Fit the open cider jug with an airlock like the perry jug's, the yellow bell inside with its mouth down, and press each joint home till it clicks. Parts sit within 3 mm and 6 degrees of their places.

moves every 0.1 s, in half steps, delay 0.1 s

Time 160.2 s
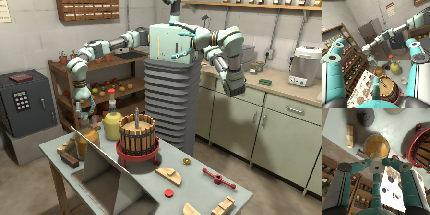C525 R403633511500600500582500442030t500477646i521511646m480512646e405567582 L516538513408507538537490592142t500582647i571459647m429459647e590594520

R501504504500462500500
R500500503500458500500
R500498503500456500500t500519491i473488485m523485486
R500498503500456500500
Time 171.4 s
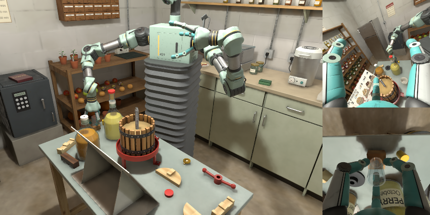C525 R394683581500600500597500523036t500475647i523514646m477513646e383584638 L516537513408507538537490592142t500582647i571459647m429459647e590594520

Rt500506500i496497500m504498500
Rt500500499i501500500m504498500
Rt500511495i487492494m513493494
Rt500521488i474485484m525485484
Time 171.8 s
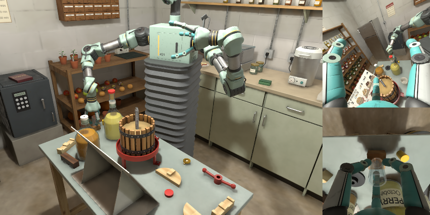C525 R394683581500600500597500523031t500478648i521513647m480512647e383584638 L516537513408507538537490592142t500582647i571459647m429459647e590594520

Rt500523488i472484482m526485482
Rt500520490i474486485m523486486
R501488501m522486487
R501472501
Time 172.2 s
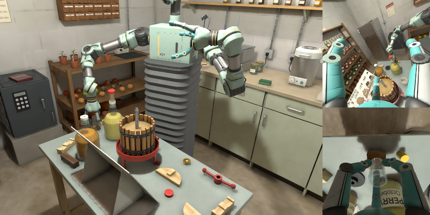C525 R394683581500600500597500523027t500480646i520512646m482511645e383584638 L516538513408507538537490592142t500582647i571459647m429459647e590594520

R501442501
R501410499499500501500e486452514
R504382487493500504500e485442518
R507368476486504511500e486442520
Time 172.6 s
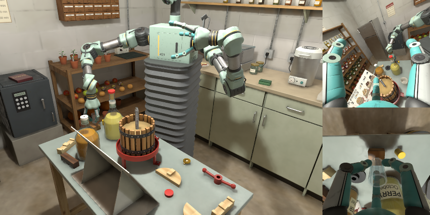C525 R394676581500600500597500523027t500480646i520512646m482511646e381580640 L516538513408507538538490592142t500582647i571459647m429459647e590594520

R510364459477506517500t500522488i472484482m525484483e489446517
R512366445468508521500t500521490i474485484m524485485
R515368433462510524500t500523488i471483481m526483482
R516372429459510524500t500519491i475486486m522486487
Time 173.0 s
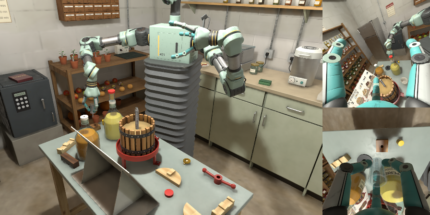C525 R394655575492599489598510520027t500480646i520512646m482511646e379571644 L516537513408507538538490592142t500582647i571459647m429459647e590594520

R516374424459512524500i475486485m522486486
R515374422461512523500
R518380414465512519500
R518388405473512513500e504468425
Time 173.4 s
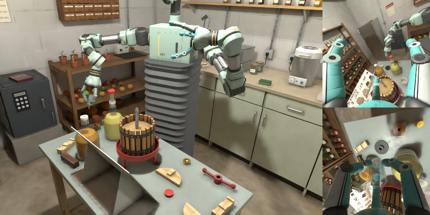C525 R396635562478592469596526510027t500480646i520512646m482511646e379567642 L516537513408507538538490592142t500582647i571459647m429459647e590594520

R518402391486514503500
R518420380500516492500
R519440373513516482500
R519458373522516474500
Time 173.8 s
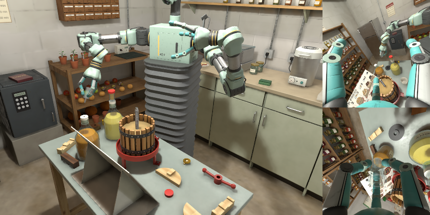C525 R399619545472588461595530499027t500480646i520512646m482511646e380562629 L516537513408507538537490592142t500582647i571459647m429459647e590594520

R516474381529516470500
R516488392534514469500
R515498405537512469500
R512504416535512470500
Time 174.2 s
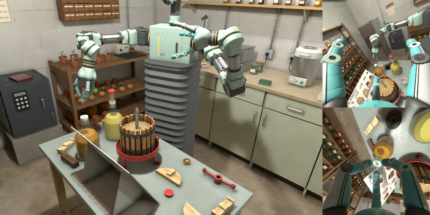C525 R401615526483596477599516494027t500480646i520512646m482511646e388558606 L516538512408507538537490592142t500582647i571459647m429459647e590594520

R509506431531510474500
R507506448524508481500
R505504466515506487500
R503500483
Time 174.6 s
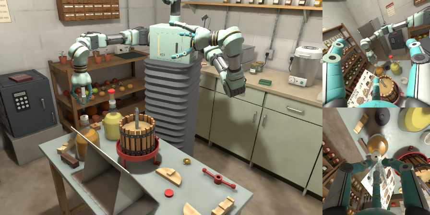C525 R403616513497600496599502490027t500480646i520512646m482511646e400556587 L516538512408507538537490592142t500582647i571459647m429459647e590594520

hold
hold
hold
hold
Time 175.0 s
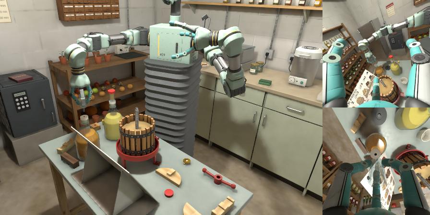C525 R404616511500600500599500489027t500480646i520512646m482511646e404556582 L516538513408507538538490592142t500582647i571459647m429459647e590594520

hold
hold
hold
Rt501519491m521485486
R499498507
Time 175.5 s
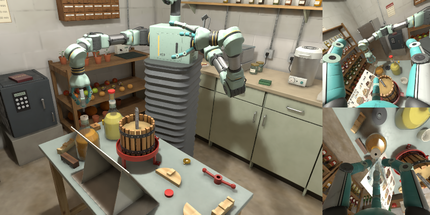C525 R404616511500600500599500489027t500480646i520512646m482511646e404556582 L516538513408507538537490592142t500582647i571459647m429459647e590594520

hold
hold
hold
hold
R499510504
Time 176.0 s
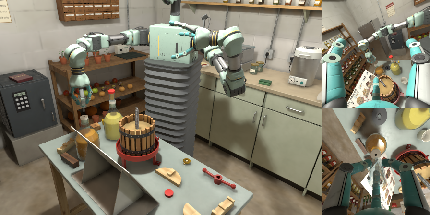C525 R404616511500600500599500489027t500479646i520512646m482510646e404556583 L516538513408507538538490592142t500582647i571459647m429459647e590594520

R497522506
R496534504
R496534504
R499526504
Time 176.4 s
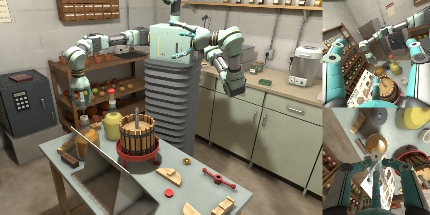C525 R403620511500600500599500489027t500479646i520512646m482510646e404558583 L516538513408507538538490592142t500582647i571459647m429459647e590594520

hold
hold
hold
hold
hold
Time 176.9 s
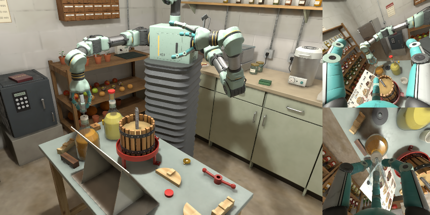C525 R403623511500600500599500489027t500479646i520512646m482510646e404560583 L516538513408507538538490592142t500582647i571459647m429459647e590594520

hold
R500498503
R501498501501500499500
R501500501
R501504501
R501508501
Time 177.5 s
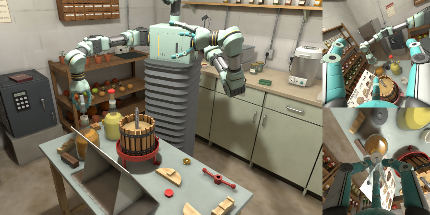C525 R403623511501600500599499489027t500479646i520512646m482510646e405560582 L516538513408507538537490592142t500582647i571459647m429459647e590594520

R501510504
R501510504
R501510504
R501512504
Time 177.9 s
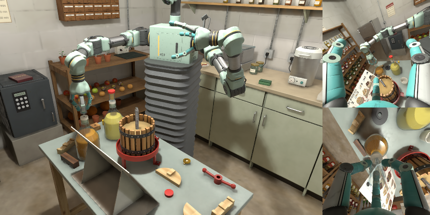C525 R403625511501600501599499489027t500479646i520512646m482510646e405561582 L516538513408507538537490592142t500582647i571459647m429459647e590594520

R501512504
R501512504
R501512504
R501512504
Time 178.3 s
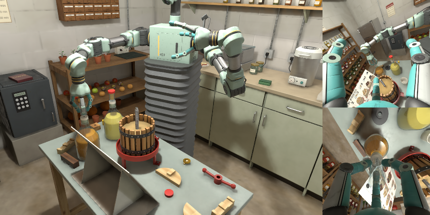C525 R403627511501600501599499489027t500479646i520512646m482510646e405562582 L516538513408507538538490592142t500582647i571459647m429459647e590594520

R501512504
R501512504
R501512504
R501512504
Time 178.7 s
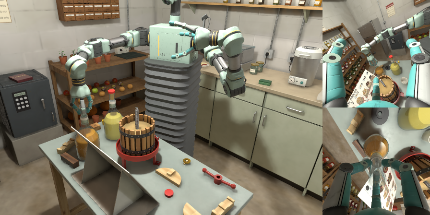C525 R403630511501600501599499489027t500479646i520512646m482510646e405564582 L516538513408507538537490592142t500582647i571459647m429459647e590594520

R501514504t501521490i474485484m523485485
R501518504t501523488i471483481m526483482
R501522504t501526486i468482478m529482479
R500526503t501527485i467481477m531481478
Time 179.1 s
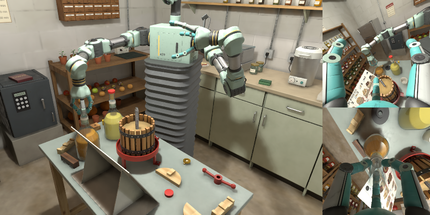C525 R403630511500600500599500488027t500479646i520511645m482510645e405564582 L517537513408507538538490592142t500582647i571459647m429459647e590594520

R501530504t501527485
R500498503500500500500m531482478
hold
hold
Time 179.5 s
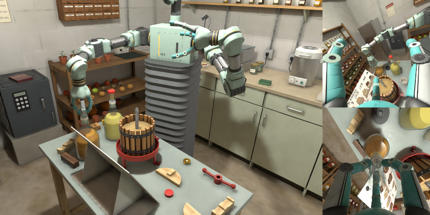C525 R403630511500600500599500488026t500480646i520511645m482510645e406565581 L517537513408507538538490592142t500582647i571459647m429459647e590594520

hold
hold
hold
R501496504
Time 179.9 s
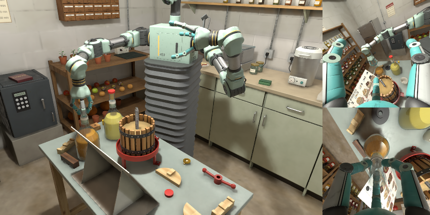C525 R403630511500600500599500488026t500480646i520511645m482511645e405564582 L516537513408507538538490592142t500582647i571459647m429459647e590594520

R501494504
R501492504
hold
hold
hold
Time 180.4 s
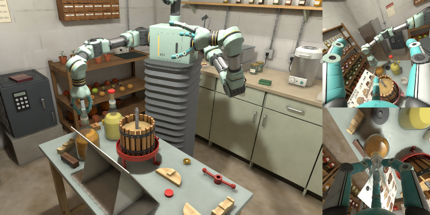C525 R403630511500600500599500488026t500480646i520511645m482511645e405564582 L516538512408507538537490592142t500582647i571459647m429459647e590594520

Rt500514494i482490491m517490491
R501494504t500499500i499500500m501500500
R501496504t500499500i501501500m499501500
R501498504t500498500i502501500m498501500
Rt500497499i502501499m498501499
R501494504t500492500i506504500m494503500
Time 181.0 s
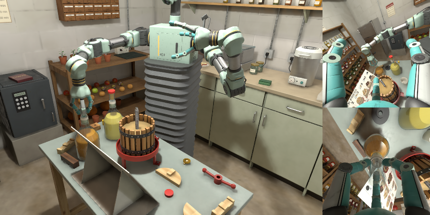C525 R403630511500600500599500488032t500477646i522513646m480512646e405564582 L516538513408507538537490592142t500582647i571459647m429459647e590594520

R501478504t500492500i506504500m494504500
R500458503i504502501m494503501
R500426503
R500400508
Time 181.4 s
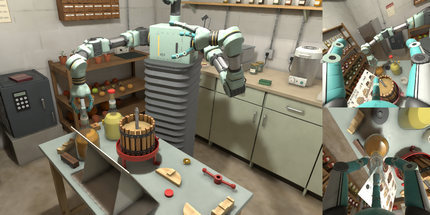C525 R403628511500600500599500488046t500469646i527516646m474515646e405563582 L516538513408507538537490592142t500582647i571459647m429459647e590594520

R500384525493498504500
R502388547486498511500
R502418569476498519500
R503450585470498521500
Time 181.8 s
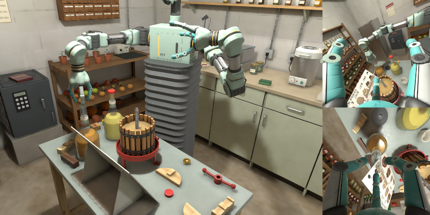C525 R403611513498600497599502489047t500468646i527516647m473516647e401553587 L516538512408507538538490592142t500582647i571459647m429459647e590594520

R505480598466498526500
R505492603462496527500
R506504613462496527500
R508510623462496527500
